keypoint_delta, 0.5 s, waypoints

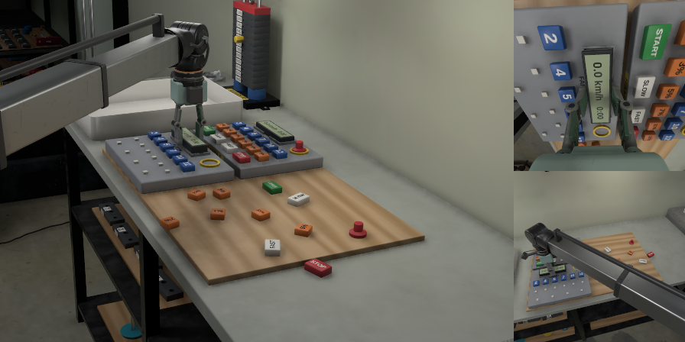R -142 553 1637, 0 100 0, 90 0 43, 38. Base. Camera 618, 1 36 93, 100 -3 0

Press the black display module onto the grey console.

R502496501534500517467500484 B500500500
